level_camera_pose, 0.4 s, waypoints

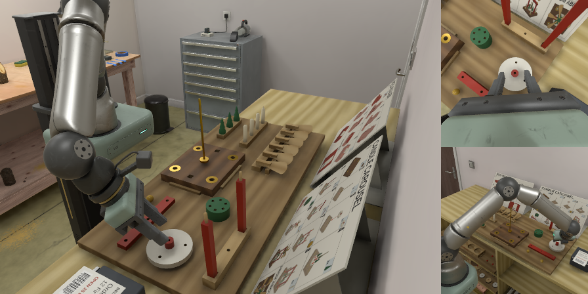R -123 448 487, 55 83 13, 20 3 -98, 43. Base. Camera 1381, -1 48 88, 100 1 0
R469612372555583513520503402043 B500500500

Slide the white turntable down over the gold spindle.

R471615372555583513520502402043
